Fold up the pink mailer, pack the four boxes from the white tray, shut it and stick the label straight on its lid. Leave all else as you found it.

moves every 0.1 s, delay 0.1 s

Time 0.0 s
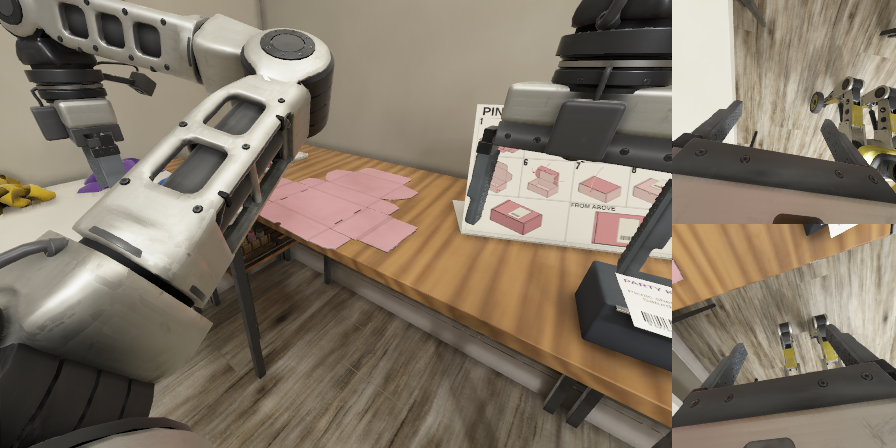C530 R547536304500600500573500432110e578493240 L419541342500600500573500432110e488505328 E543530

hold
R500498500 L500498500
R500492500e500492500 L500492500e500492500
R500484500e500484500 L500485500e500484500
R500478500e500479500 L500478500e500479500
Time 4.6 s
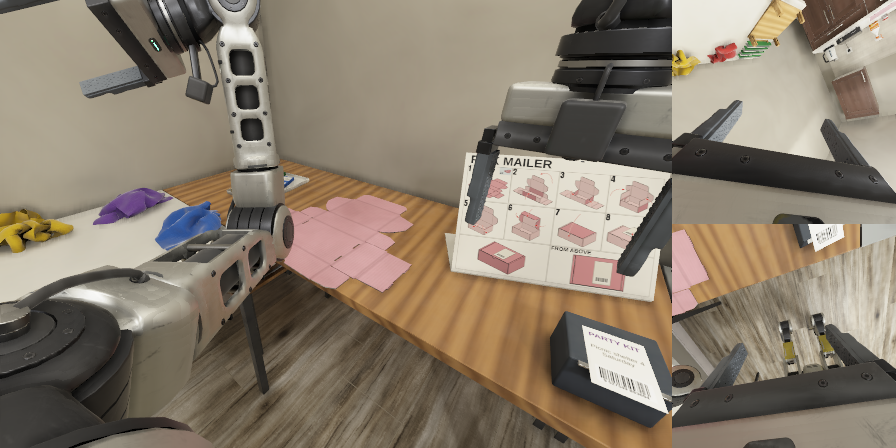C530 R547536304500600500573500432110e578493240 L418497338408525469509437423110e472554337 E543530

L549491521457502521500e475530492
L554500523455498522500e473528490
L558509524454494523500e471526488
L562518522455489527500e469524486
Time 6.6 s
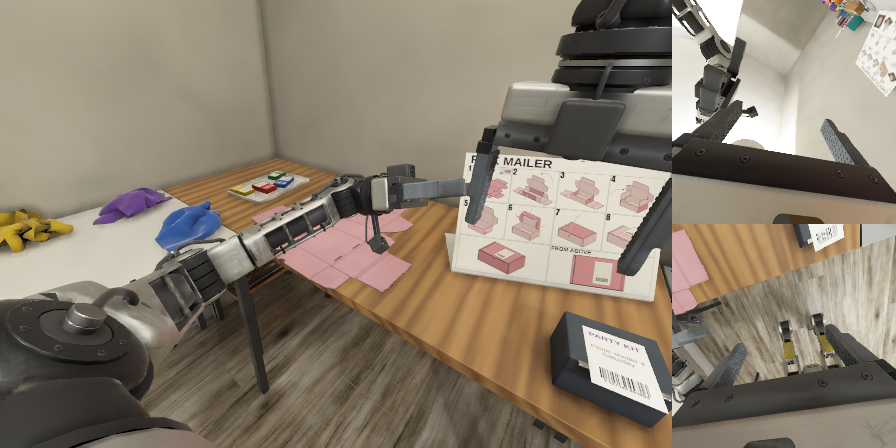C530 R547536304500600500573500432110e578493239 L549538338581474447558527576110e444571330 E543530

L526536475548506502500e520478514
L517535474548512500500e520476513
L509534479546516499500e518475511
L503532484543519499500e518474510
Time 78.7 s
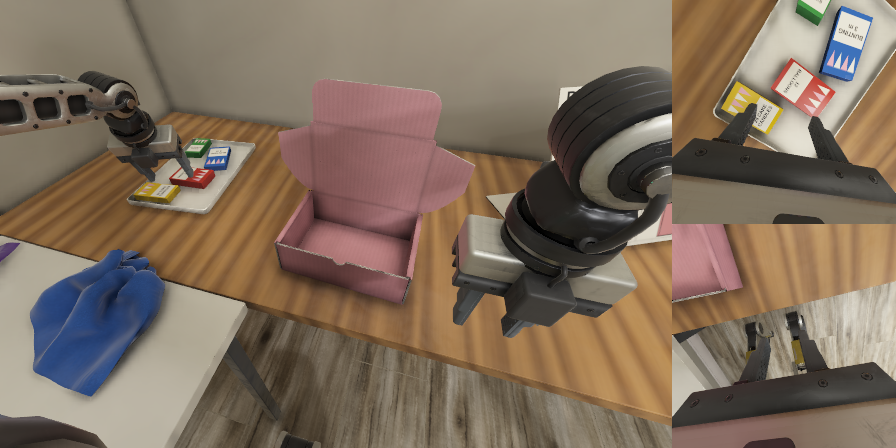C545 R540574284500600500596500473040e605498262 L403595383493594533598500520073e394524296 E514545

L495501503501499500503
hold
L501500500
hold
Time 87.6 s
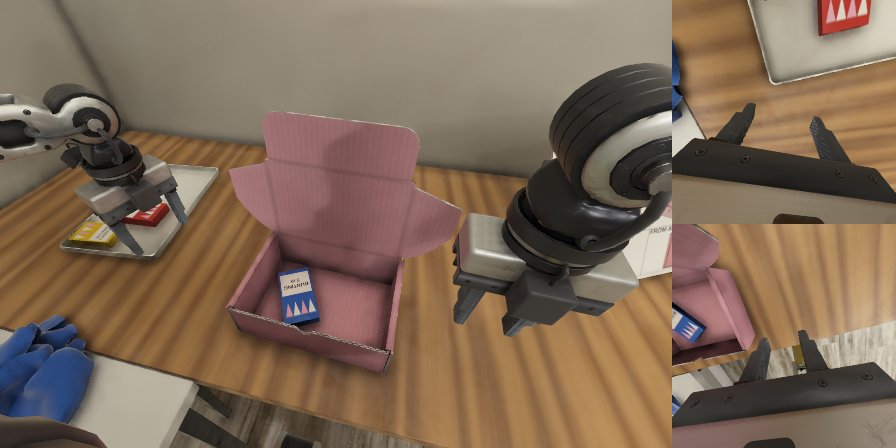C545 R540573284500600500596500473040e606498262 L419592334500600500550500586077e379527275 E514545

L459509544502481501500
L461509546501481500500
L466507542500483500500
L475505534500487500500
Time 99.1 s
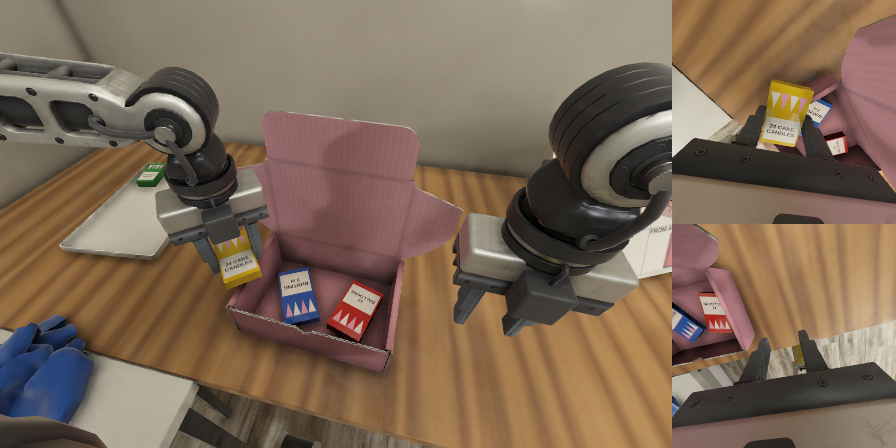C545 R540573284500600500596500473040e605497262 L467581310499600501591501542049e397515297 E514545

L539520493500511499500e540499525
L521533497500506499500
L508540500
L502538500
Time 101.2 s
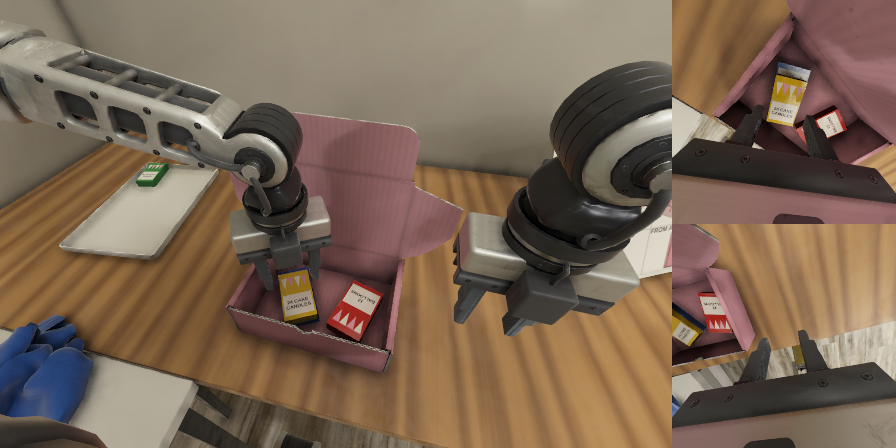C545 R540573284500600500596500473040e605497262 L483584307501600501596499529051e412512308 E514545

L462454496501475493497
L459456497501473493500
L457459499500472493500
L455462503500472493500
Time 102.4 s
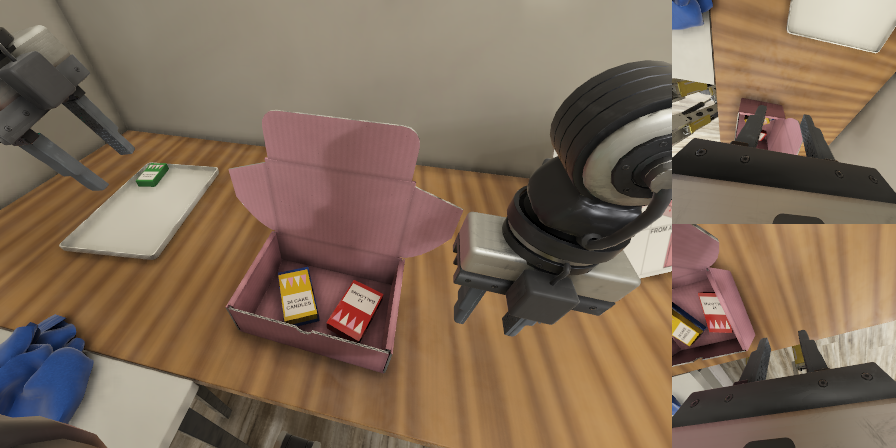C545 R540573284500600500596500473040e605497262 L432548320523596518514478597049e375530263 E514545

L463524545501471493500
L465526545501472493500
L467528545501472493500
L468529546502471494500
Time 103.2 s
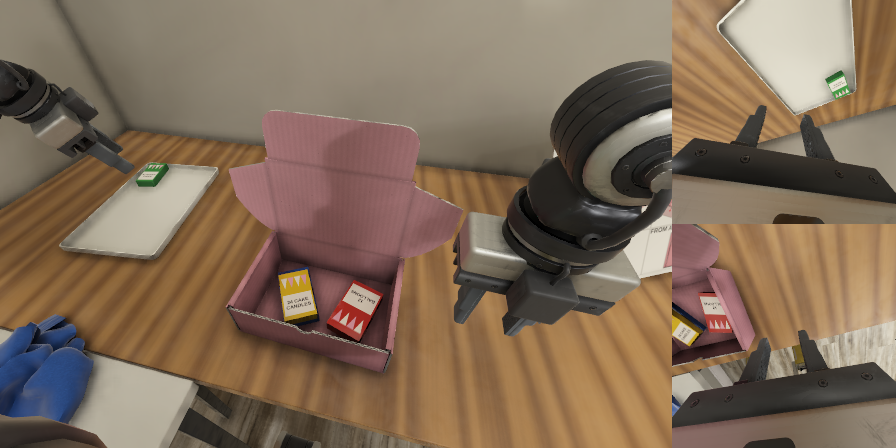C545 R540573284500600500596500473040e605497262 L401570360518590540431483570049e376529268 E514545

L473533546502471494500
L473536545501472494500
L474536545501472493500
L475535543501473493500
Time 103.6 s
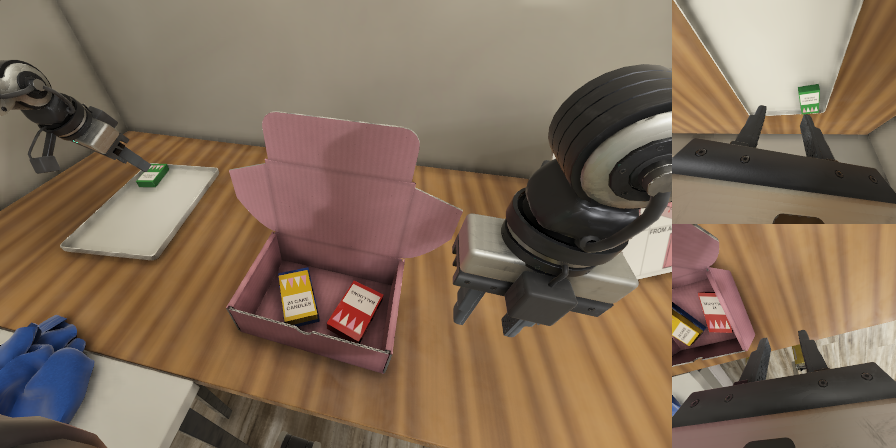C545 R540573284500600500596500473040e605498262 L390585379510588547407491536049e383525282 E514545

L480528535502477495500
L486521526501483497500
L492512514501491499500
hold
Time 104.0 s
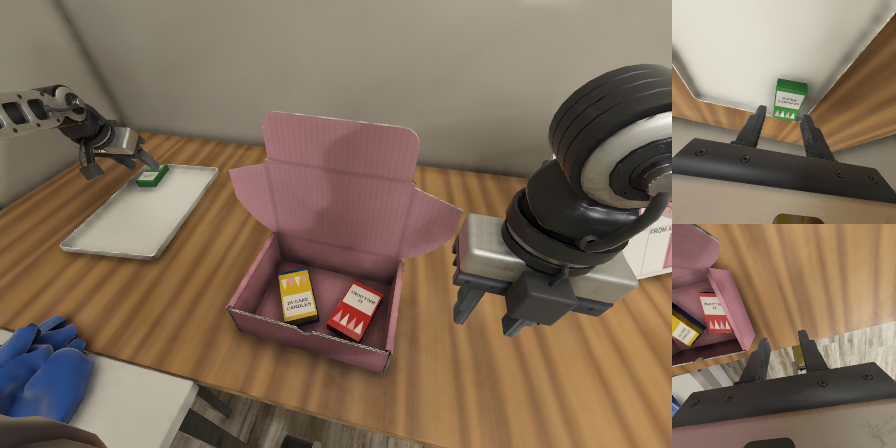C545 R540573284500600500596500473040e606498262 L382596394502587550400500504049e396531298 E514545

hold
hold
hold
hold
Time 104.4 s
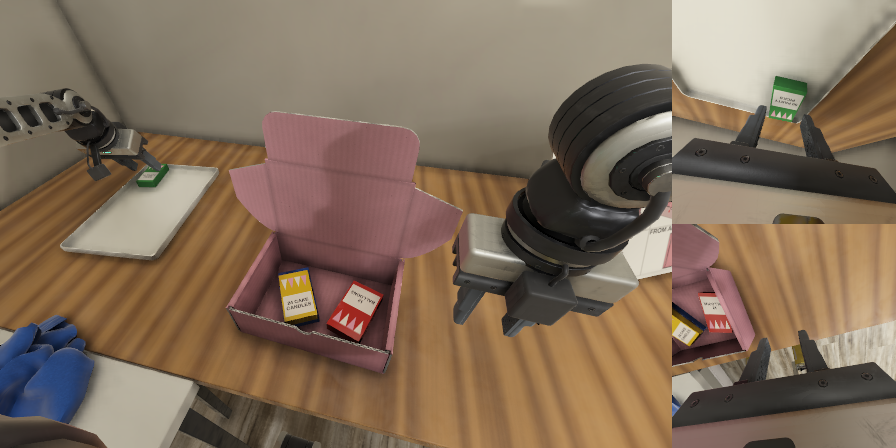C545 R540573284500600500596500473040e605498262 L381598395500586550400500501049e397532300 E514545

L499500500
hold
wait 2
L500504499500499500500
L500508499499499500500
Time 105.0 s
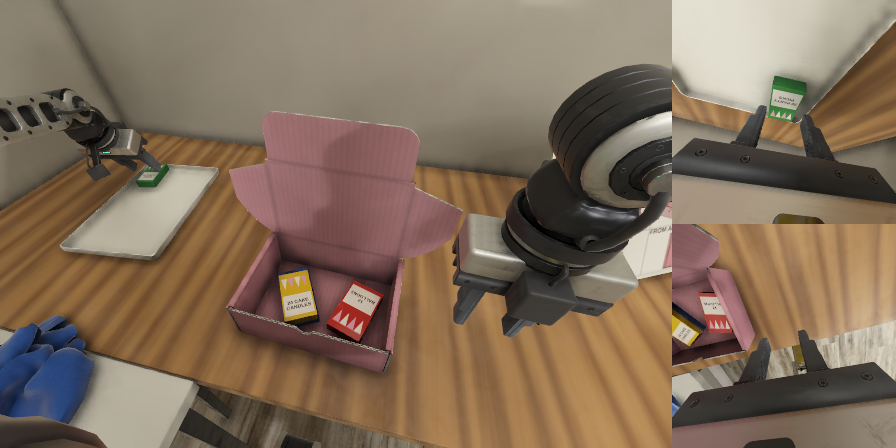C545 R540573284500600500596500473040e606498262 L381598395500586551400500501049e397532300 E514545

L500512499
L501514500
L500513500
L500509500500500499489
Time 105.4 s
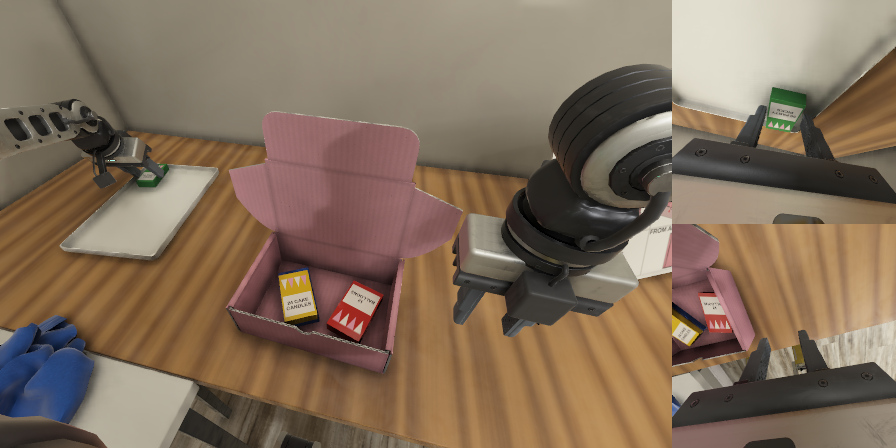C545 R540573284500600500596500473040e606498262 L381603395500587550400500500049e399535300 E514545

hold
L500501500
hold
L500500500
L500494500
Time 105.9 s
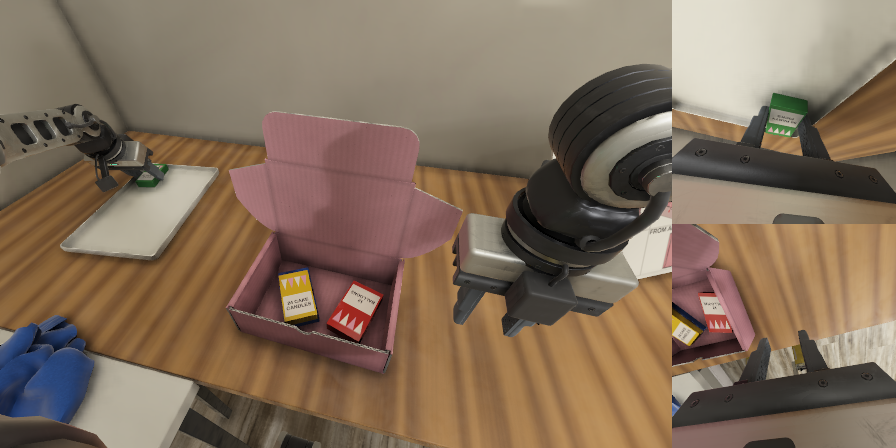C545 R540573284500600500596500473040e605498262 L381604395501587550400500500041e399536301 E514545

L501485499
L506474494497500500500
L512468487493501501500
L523466476488503501500
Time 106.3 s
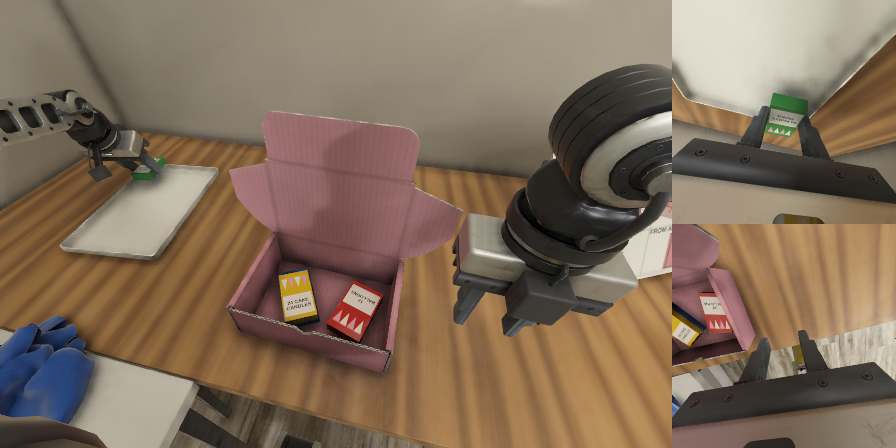C545 R540573284500600500596500473040e606498262 L383597393501588547400500501041e397532299 E514545

L532467466484505500500
L536467461482505501500
L537467460482505501500
L538468460483505501500
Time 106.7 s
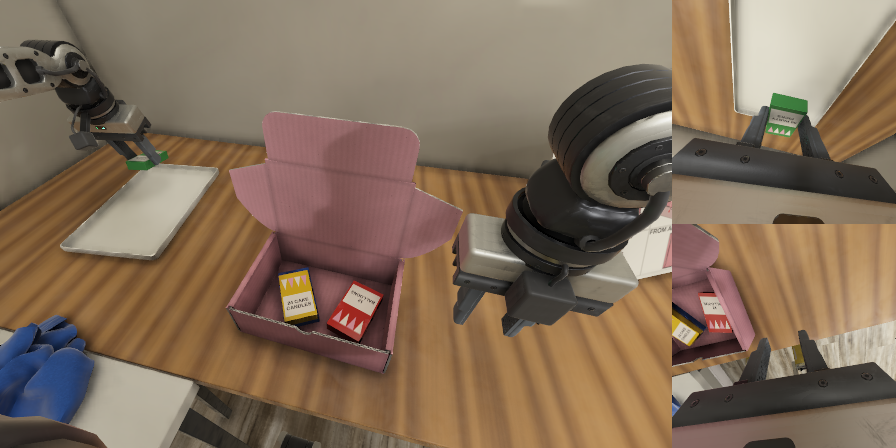C545 R540573284500600500596500473040e606498262 L397582379501596526400499507041e392521294 E514545

L538469460484505501500
L539469460487506501500
L540470460490506501500
L541471460492505501500
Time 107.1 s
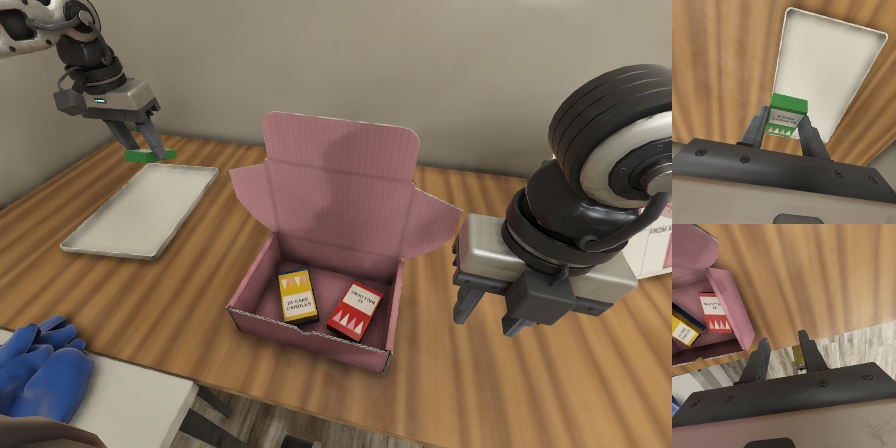C545 R540573284500600500596500473040e605498262 L413569362501600507401500515041e391515290 E514545

L542472460494505500500
L543474460497505500500e498489493
L543476460498506500500e500487494
L545478460499506499500
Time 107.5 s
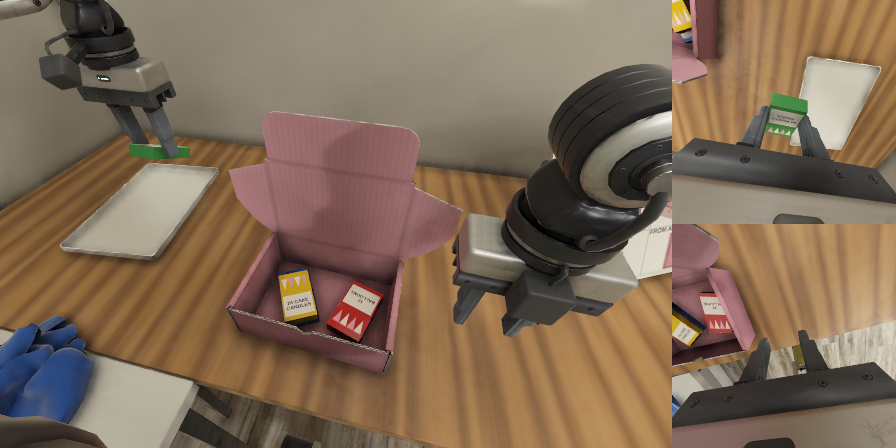C545 R540573284500600500596500473040e606498262 L430557346499600501403499522041e389511287 E514545

L546479460499505499500
L547482460500505499500
L548484460501506499500
L549488461504506498500e512482504
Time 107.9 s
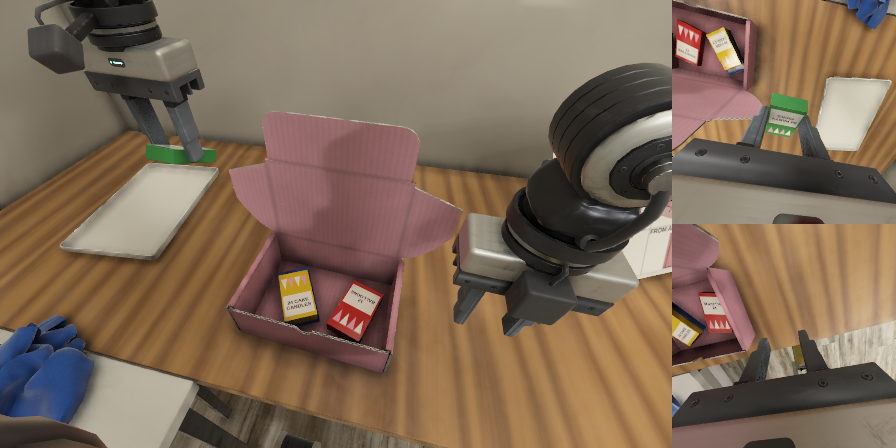C545 R540573284500600500596500473040e605498262 L450549329500600502405499530041e391506287 E514545

L550493462506505496500e514480504
L551505466509505495500e516482507
L551516470511506494500e520484510
L550526474512506493500
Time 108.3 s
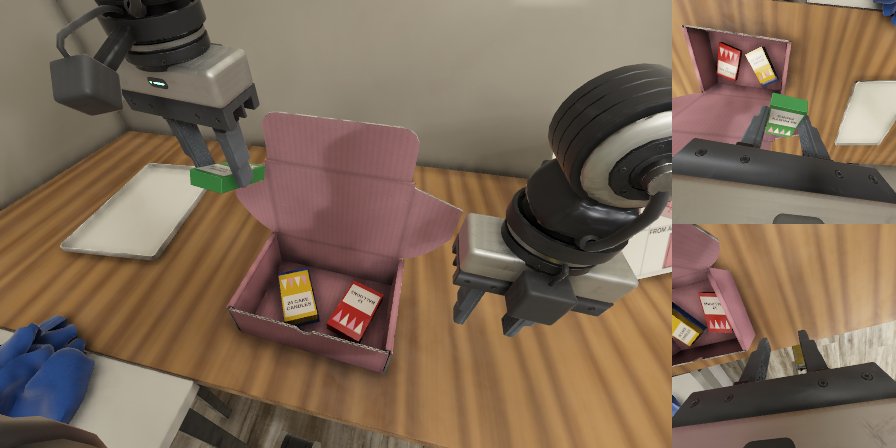C545 R540573284500600500596500473040e605498262 L471548314504599514407499537041e397498289 E514545

L549532477513505492500
L547539483513505493500
L544545487512506493500
L541549489511506493500
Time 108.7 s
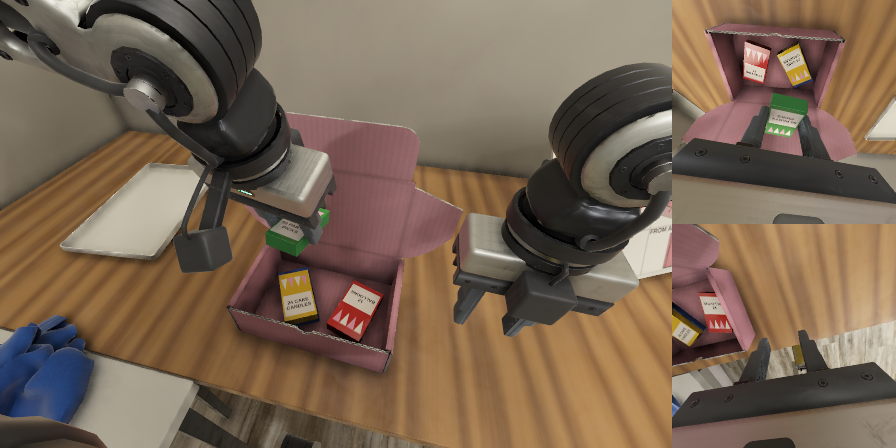C545 R540573284500600500596500473040e605498262 L490563306514594533410499543041e411492297 E514545

L536550490509506493500
L528551492506504495500e553524528
L518550494504503496500e543532523
L509546497e530535518
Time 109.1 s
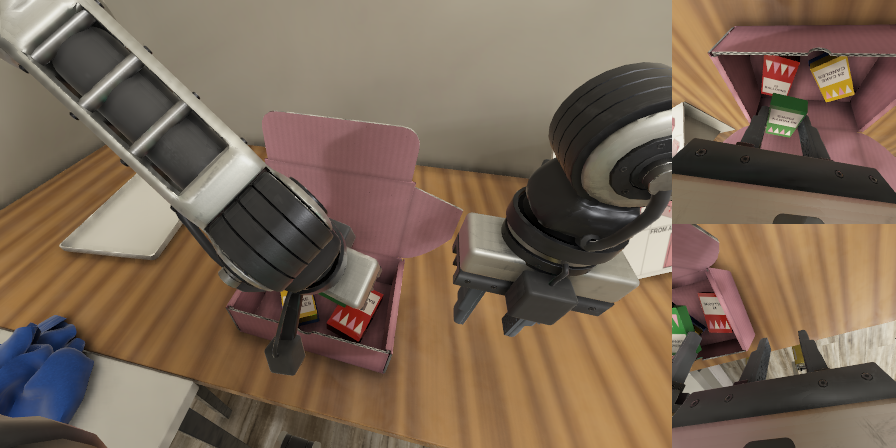C545 R540573284500600500596500473040e605498262 L503584303523587543413499549041e434497310 E514545

L503541498e518533514
L501528499
L500516499
L500506500
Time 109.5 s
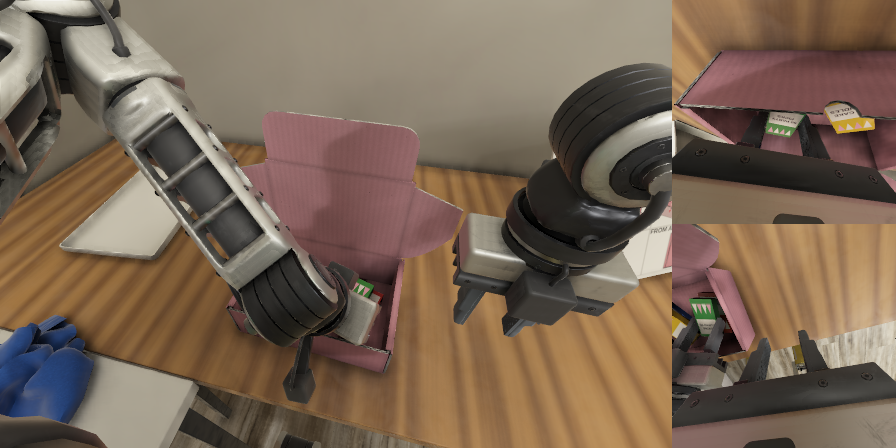C545 R540573284500600500596500473040e605498262 L505598302525587543413500550041e443510316 E514545

L500502500
hold
hold
L500500500500500500511
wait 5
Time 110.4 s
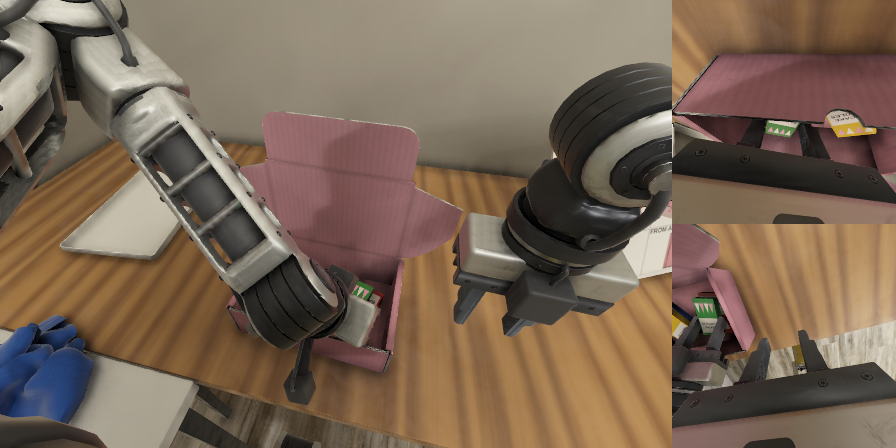C545 R540573284500600500596500473040e606498262 L505600302525587543413500550041e444512316 E514545

hold
hold
L500494500
L500482500
L499469500499502501500e487472490
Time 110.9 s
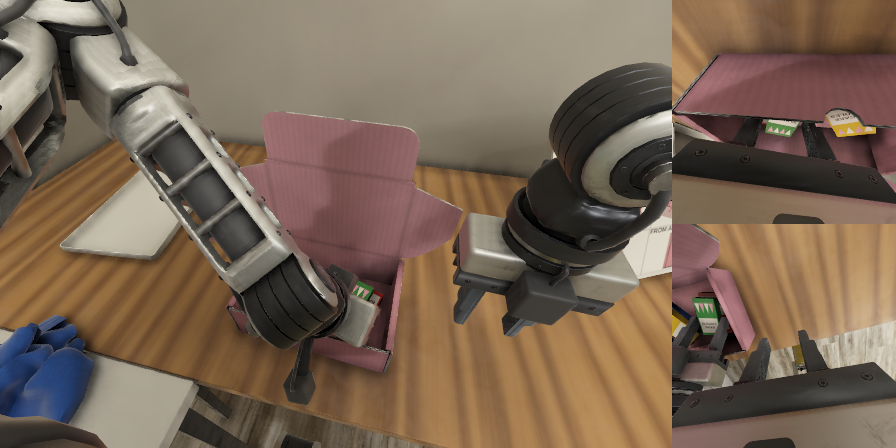C545 R540573284500600500596500473040e606498262 L505599302525587543413500550052e443511316 E514545

L496459500498504502500e477461484
L491459502495509504500e464462478
L485466503492516507500
L485475503492518506500
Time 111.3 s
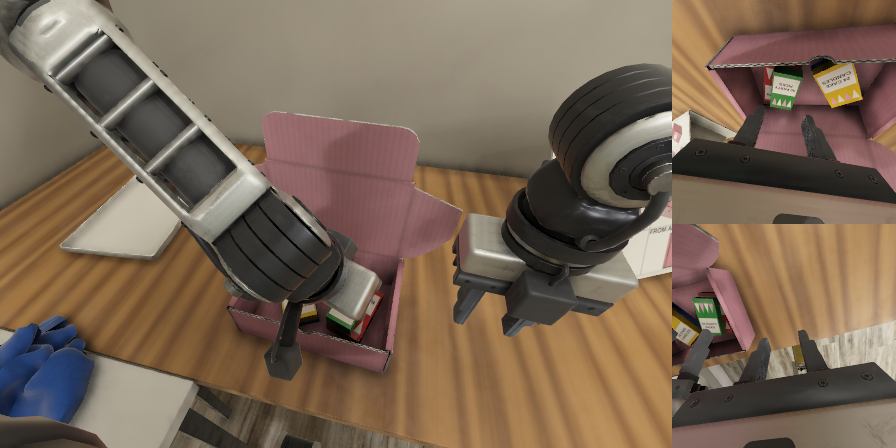C545 R540573284500600500596500473040e605498262 L503583303525589538417499556052e433497309 E514545

L488482502493515505500
L492490501495510504500
L497496500498505502500
hold
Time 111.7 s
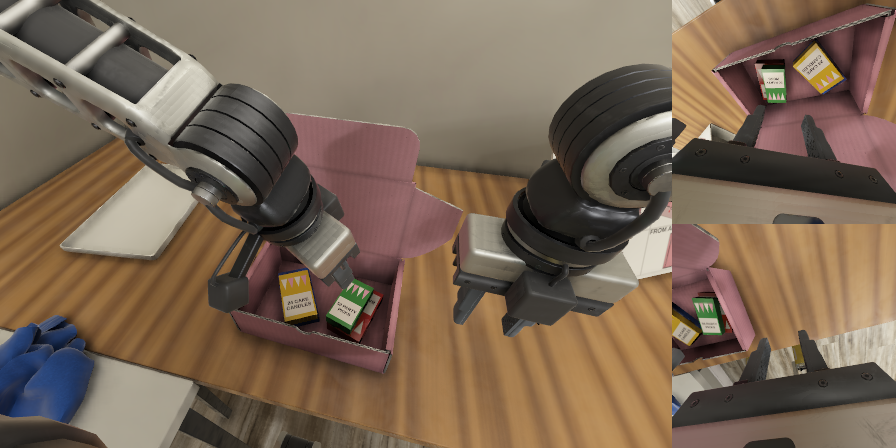C545 R540573284500600500596500473040e606498262 L497575304525594523431500572052e419493302 E514545

hold
B499500501
B491500506
B478500514
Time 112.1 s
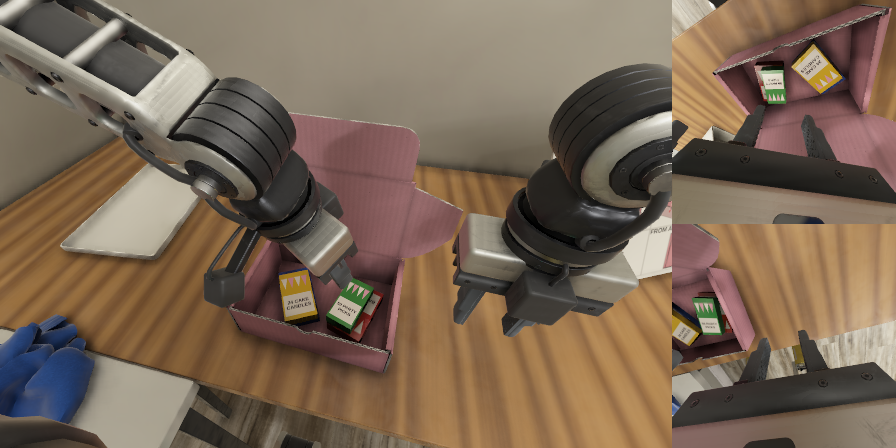C545 R540573284500600500596500473040e606498262 L497575303525594523432500573052e419493302 E514545

B463499524
B451499532
L499499499 B444498537
B443498539
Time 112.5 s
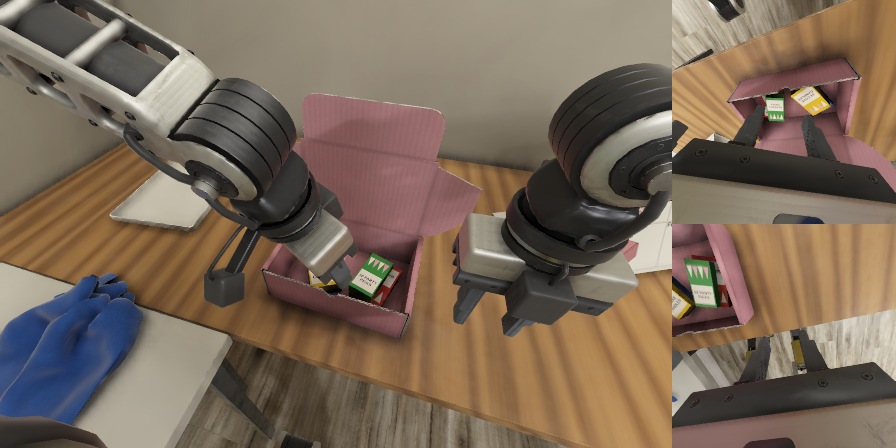C545 R540573284500600500596500473040e607498263 L497575303525594523432500573052e421493306 E514545

R500500500 B446498537
B454499531
B467499522
B482499512
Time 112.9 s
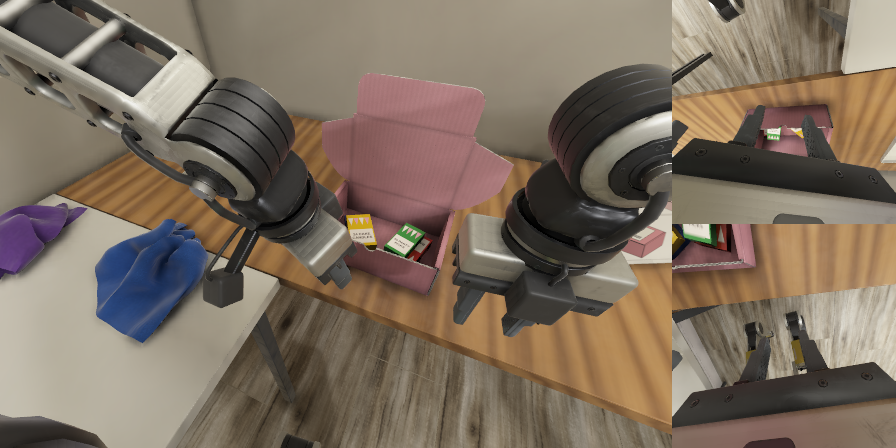C545 R540573285500600500596500473040e607498263 L497574304525594523432500573052e420493305 E514545

hold
hold
hold
hold
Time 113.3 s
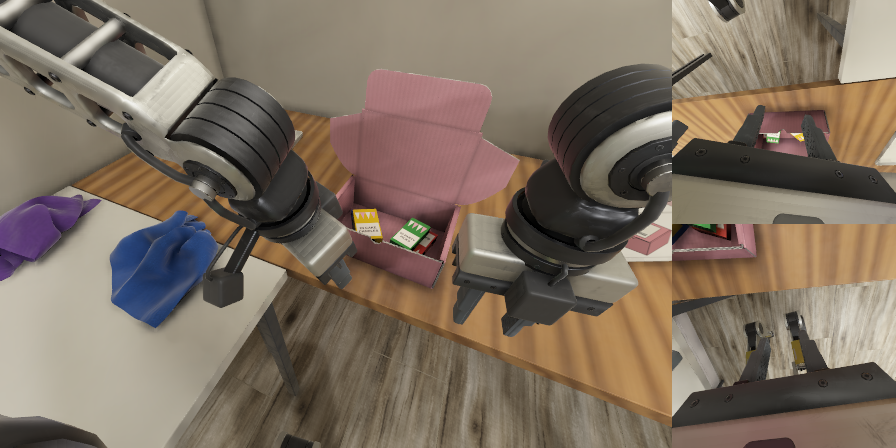C545 R540573284500600500596500473040e605498262 L497575304525594523432500573052e419493302 E514545

hold
R495489504500506501500 L495493508500505501491
R490477508499513501500 L489486518501511502488
R484463513499520502500 L482477529501518503500
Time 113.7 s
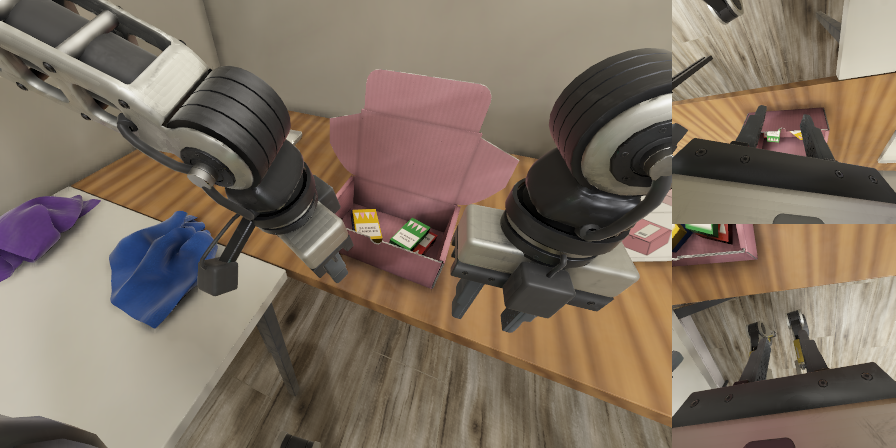C545 R539570286499600500595501468040e605497262 L496573306525594522436499577040e417493301 E514545

R482455517499525502500e484478498 L478472538501523504500
R486454523499528503500e485479497 L479469544502526504500
R494459529499528503500e488484498 L481470547502527504500
R508468538499528503500e494492499 L486473550502526504500
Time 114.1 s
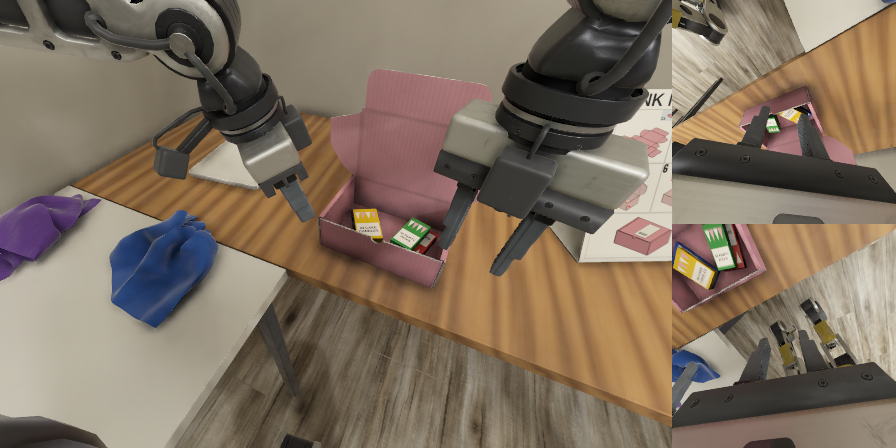C545 R533554292496600499579502439040e599489261 L488562320526595516460496591040e404498296 E514545

R519476545499528503500e497498501 L491477552502526505500
R525480549499528503500e496501504 L499483554502527505500
R525480549499528503500e493501508 L507489556502527504500
R524480549499528503500e489501511 L513495555502526504500
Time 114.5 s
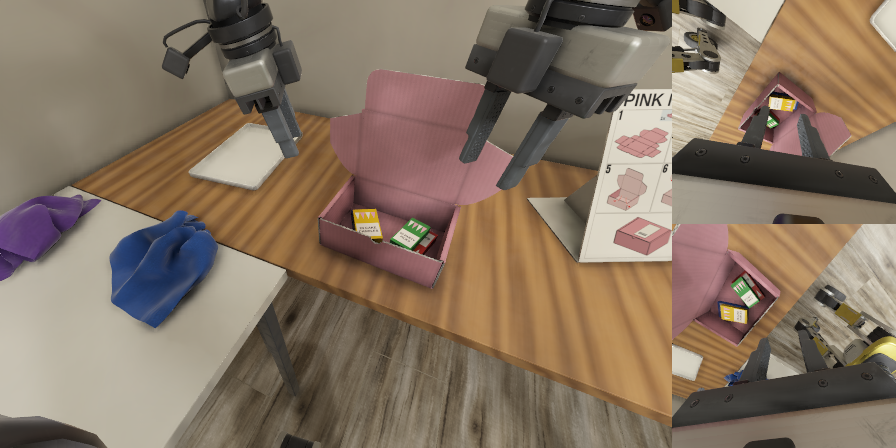C545 R540541313491600500543504410040e597487262 L484551345525597506503493600040e408500300 E514545

R524481547499527503500e486501513 L518499553503524504500
R522487539499524502500e488502512 L520502547503520504500
R519493531500521501500e491503510 L519504541502516503500
R519499524500520501500e495504507 L519504536502513502500
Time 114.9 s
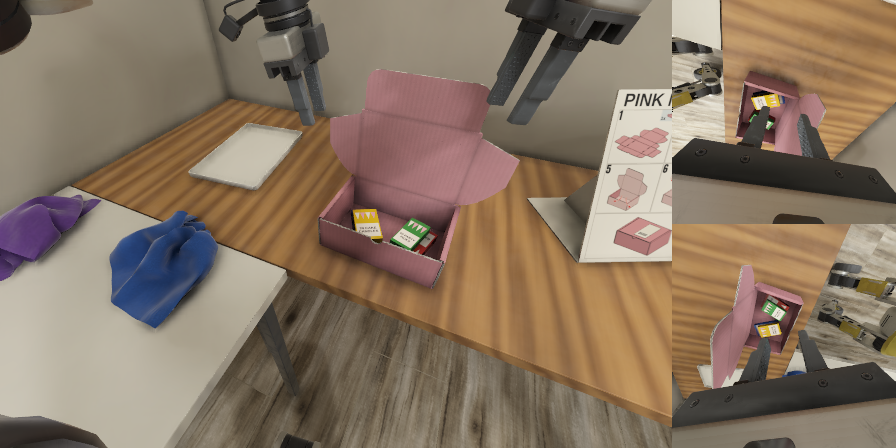C545 R550534331487599502506503400040e592488267 L491551366521598501535492593040e429503311 E514545

R523517514500523502500e508507500 L517505532502508501500
R527534505499526503500e520511493 L515505526501503501500
R528542503499525503500e522514492 L509504514501501501500
R527540506500521502500 L504501505
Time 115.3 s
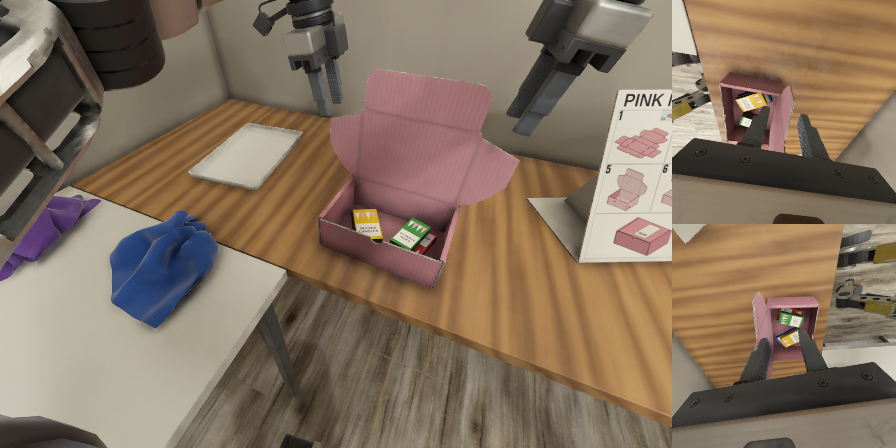C545 R560543337485599505471501404040e594491267 L498553378520598499545492589040e452509315 E514545

R520528513500513501500
R514515519500506500500
R507506514
R502501505500500500500
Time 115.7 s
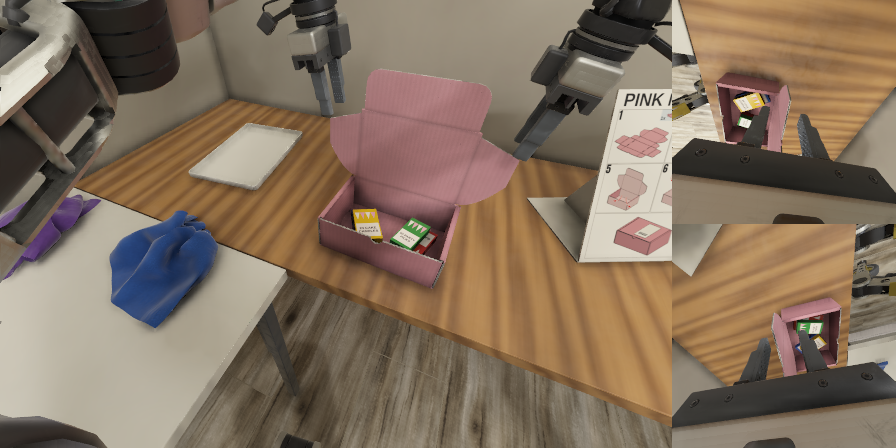C545 R568553342484598508455500411040e598497269 L498553378519598500545491589040e455510315 E514545

hold
L500500500
hold
R500500500
hold
L501500501
hold
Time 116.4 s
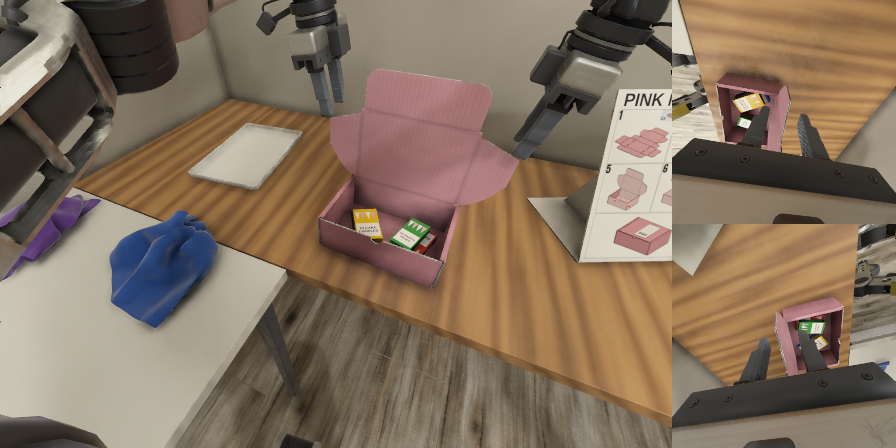C545 R568554343484598508455500411040e597498270 L498553379519598500545491589040e455510315 E514545

hold
hold
R499508501500500500492 L500508500500500500492
R499516502500500500484 L501517501500500500484
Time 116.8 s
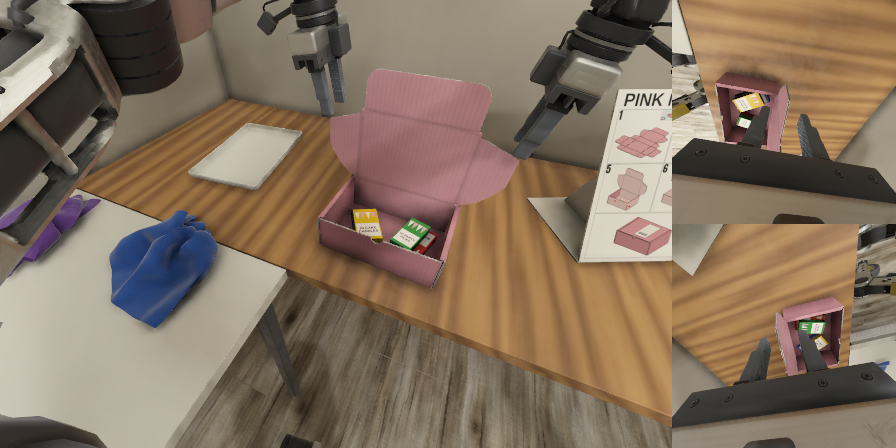C545 R568554343484598508455500411040e597498270 L499553379519598500545491589040e456510315 E514545

R499520503 L502521501
R499518503 L502519501
R499512501 L501511500
L500504500
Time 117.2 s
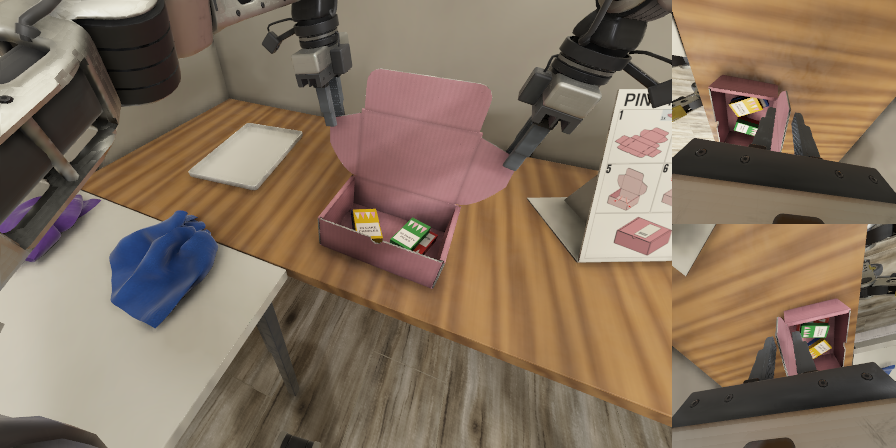C545 R568561344484598508455500411024e597501271 L499561379519598500545491589024e454513316 E514545

hold
R500499500500500500476 L500500500500500500484
L500500500
hold
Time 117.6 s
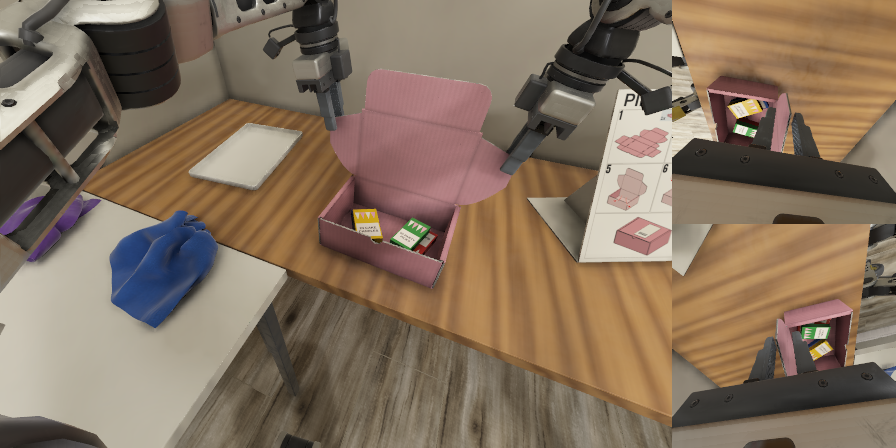C545 R568562344484598508455500411024e598501271 L499562379519598500545491589024e454514316 E514545

hold
L500500500500499500500
R499500499500503500500 L499500498499496500500
R498500498500506500500 L497500496498492500494
R497500497500510500500 L496499493498487500500
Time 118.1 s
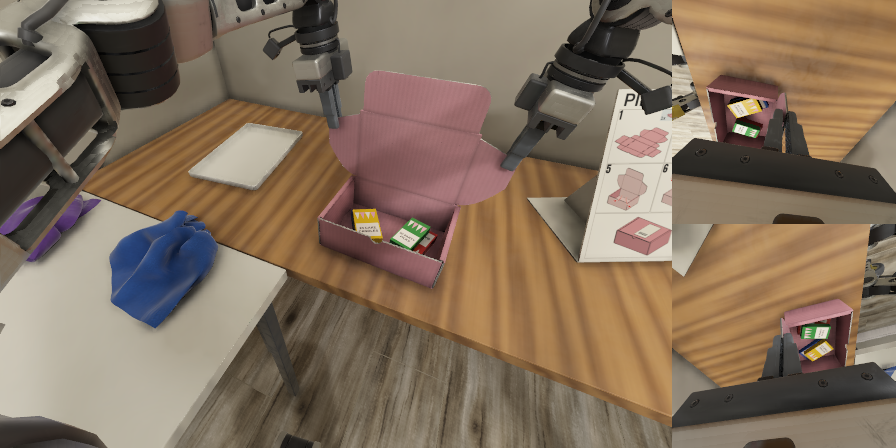C545 R568562344485598508454500411002e598501271 L499562379519598500544492589006e453514316 E514545

R497500497500513500500 L496500492497483501500
R496500497500515500500e498491496 L496500491496482501500
R495500497499515500500 L496500490497481501500
R495500497499515500500 L496499490498481500500
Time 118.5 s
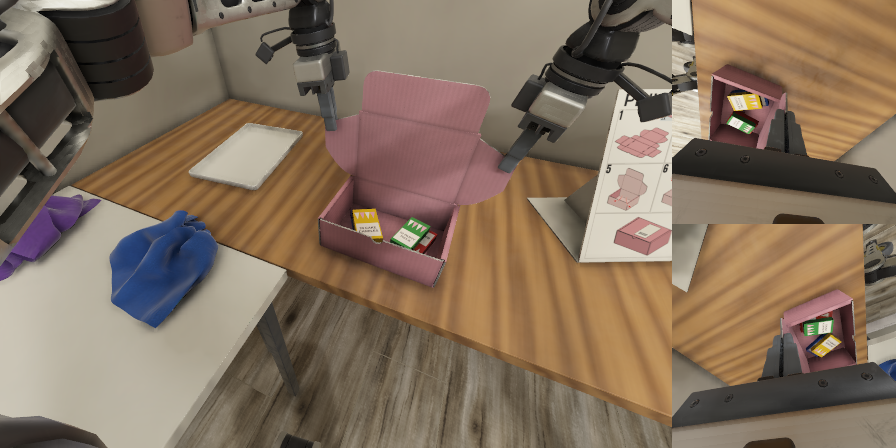C545 R566562343486598511439501421002e598498269 L497562375518598499522497598002e447511316 E514545

R495500497500515500500 L497499490498481500500
R495500497500515500500e502500499 L498499490499481500500
R494500498500515500500 L499500490499481500500
R494500498500515500500 L499500490499481500500
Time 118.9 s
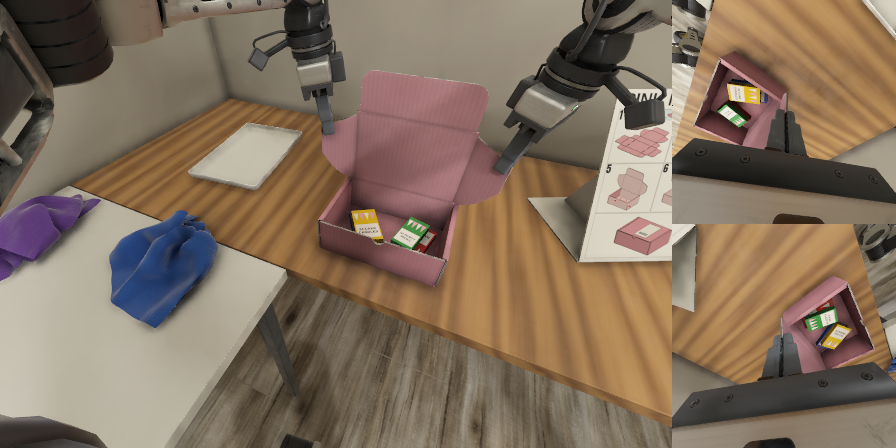C545 R564562342489598514423500436002e598496268 L496562371518598502494499600002e440508315 E514545

R494500499500515500500 L500500490499481500500
R494500499500515500500 L500499490500481500500
R493500499500514500500e496498502 L501500490500481500500e494488495
R493500500500514500500e498502503 L501500491500481500500
